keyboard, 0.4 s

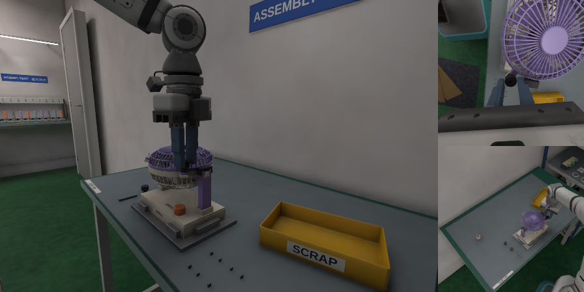R -64 105 402, 0 100 -1, 53 1 84, 24. Base. Camera 275, 0 19 98, 100 -1 0

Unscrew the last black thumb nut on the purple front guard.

> a3 s2 e48 z12
